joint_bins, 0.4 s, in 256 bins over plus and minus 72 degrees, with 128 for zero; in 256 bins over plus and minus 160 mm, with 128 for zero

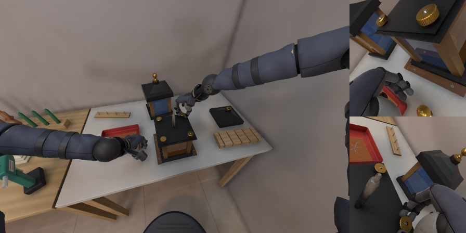R joints 125 20 -140 99 122 -18 4, 560 -40 180, 0 1 -100, 63 78 0, 18, tips 14 29 124, 24 62 125, 6 63 125, -10 43 56, -22 41 51. L joints 96 55 -123 138 31 -62 87, 411 161 77, 0 1 -100, -97 26 0, 40, tips 15 -19 124, 24 -74 125, 6 -74 125, -10 -40 66, -21 -39 60. Torso joints 695. Base. Head 0 45. Camera 131 0 589, 71 0 -70, 0 -100 0

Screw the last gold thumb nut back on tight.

137 117 119 135 77 131 211 8 128 124 129 128 130 129 127 130 129 128 128 128 128 128 128 128 128 128 128 128 128 128 105 128 128 128 128 128 128 128 128 128 128 128 128 128 128 128 128 128 128 128 128 128
